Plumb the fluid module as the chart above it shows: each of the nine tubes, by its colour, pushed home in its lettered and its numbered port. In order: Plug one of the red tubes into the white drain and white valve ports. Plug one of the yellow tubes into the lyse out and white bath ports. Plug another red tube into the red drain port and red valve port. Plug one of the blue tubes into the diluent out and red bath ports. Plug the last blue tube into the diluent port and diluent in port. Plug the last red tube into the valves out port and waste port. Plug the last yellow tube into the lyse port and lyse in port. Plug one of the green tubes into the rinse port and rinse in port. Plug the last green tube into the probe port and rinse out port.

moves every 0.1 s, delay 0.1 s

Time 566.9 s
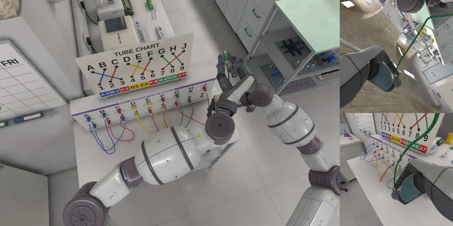C564 R554723353467587463425500566000t521543653i524572656m509556579e663713278 L547629365471483594404505472000t521458653i524430655m509445578e440663254

Rt501505499i501496499
Rt500501500i500499500
Rt500499500i500501500
hold
Rt500499500i500501500
Rt500499500i500501500
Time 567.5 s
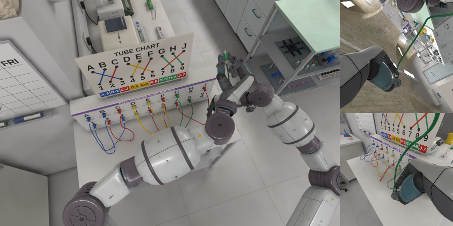C564 R554723353467587463425500566003t521542653i524574656m509556579e663713278 L547629365471483594404505472000t521458653i524430655m509445578e440663254

Rt500495500i499505500
Rt501492500i499508499m500498504
Rt501490500i499509499m500499504
Ri499507499m500499509
Rt500497500
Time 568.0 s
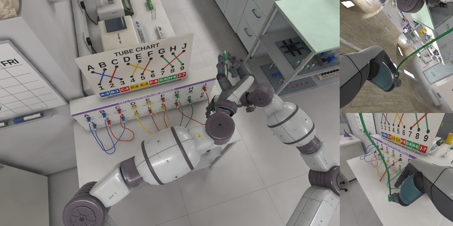C564 R554723353467587463425500566013t521534654i523581655m509554582e663713278 L547629365471483594404505472000t521458653i524430655m509445578e440663254

Ri500501500m500501505
Rm500500503
Rm500500503
R502503503m500500503
R506509508
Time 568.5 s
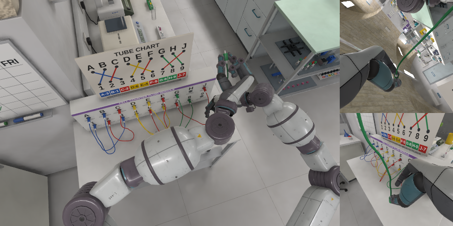C564 R554723354467587463425500566018t521531654i523585655m509554591e663713279 L547629365471483594404505472000t521458653i524430655m509445578e440663254

R509514512
R510514512
R507510509
hold
R500501501500500500500
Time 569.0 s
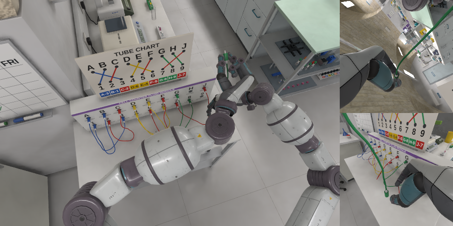C564 R558728359467587462425500566018t521531654i523585655m509554592e663716279 L547629366471483594404505472000t521458653i524430655m509445578e440663254

hold
hold
hold
hold
hold
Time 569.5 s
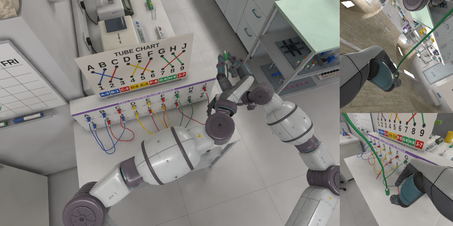C564 R558728358467587462425500566018t521531654i523585655m509554592e663716279 L547629365471483594404505472000t521458653i524430655m509445578e440663254

hold
R501499496500500496500
R502498492499500493500
R501498493499500494500
hold
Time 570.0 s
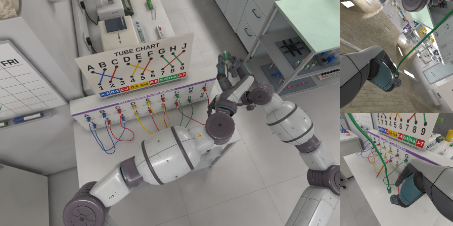C564 R559728357471588462425504566018t521531654i523585655m509554592e663714279 L547629366471483594404505472000t521458653i524430655m509445578e440663254

hold
R500500501
hold
hold
R498500503e498495502
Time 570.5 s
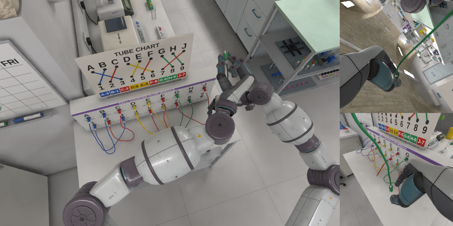C564 R559728356473588461425506566018t521531654i523585655m509554592e662714279 L547629365471483594404505472000t521458653i524430655m509445578e440663254

R497500508500500499500
R497500509
R498500505500500499500
hold
hold
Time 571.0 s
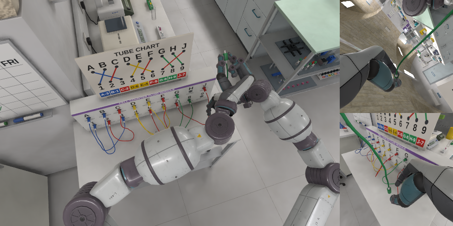C564 R558728359474588461425507566018t521531654i523585655m509554592e660712281 L547629366471483594404505472000t521458653i524430655m509445578e440663254

hold
hold
hold
R499499501500500496500
R497498502500501491500
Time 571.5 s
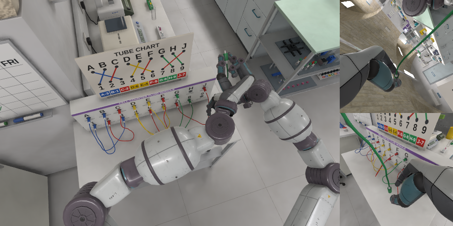C564 R558728359474588461425507566018t521531654i523585655m509554592e660712281 L547629365471483594404505472000t521458653i524430655m509445578e440663254

R496498502500501490500
R496499502501500491500
R498499501501500494500
hold
hold
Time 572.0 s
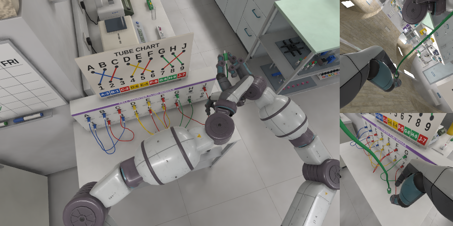C564 R557727360486591462428517567018t521531654i523585655m509554592e655708284 L547629365471483594404505472000t521458653i524430655m509445578e440663254

hold
hold
R495502492500500505500t500503500i500498500
R491504486499499510500t500506500i500495500
R494504488499499508500
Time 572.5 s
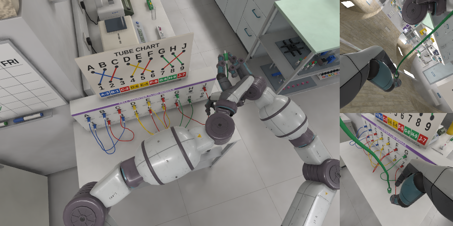C564 R556727359485591462427516567017t521532654i523584655m509554592e656709284 L547629365471483594404505472000t521458653i524430655m509445578e440663254

R498500495t500505500i501495500
R499500499500500501500t500505500i501495500
R499500500t500505500i501495500
Rt500505500i500495500
Rt500505500i500495500
